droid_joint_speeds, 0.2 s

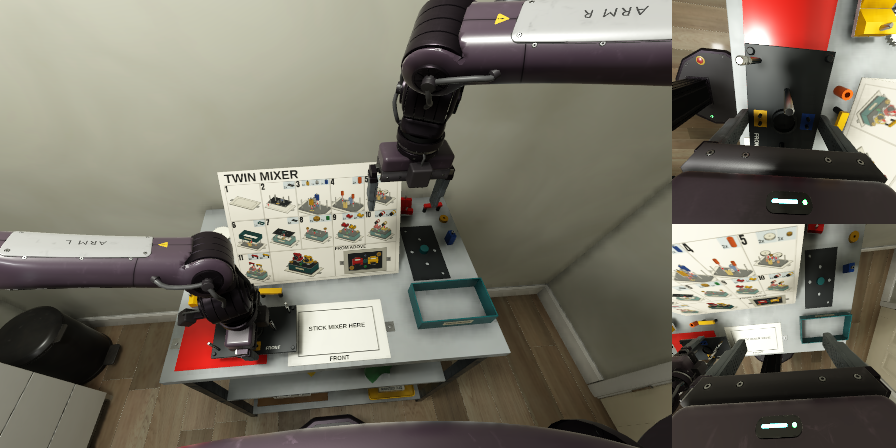R joints 126 31 -122 100 -74 28 154, 498 -162 296, 0 0 -100, 0 -100 0, 110. L joints 86 41 -119 118 -62 -22 73, 364 155 54, 9 1 -100, 100 0 9, 99. Torso joints 838. Base. Head -4 51. Camera 133 -6 694, 63 -5 -78, -8 -100 0

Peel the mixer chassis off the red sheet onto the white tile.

[0.01, 0.01, 0.00, 0.02, 0.00, 0.00, 0.01, 0.00, -0.13, -0.79, 0.24, -0.31, -0.27, 0.16, 0.58, 0.19, -0.001, 0.000, 0.000, 0.00, 0.00, 0.00]
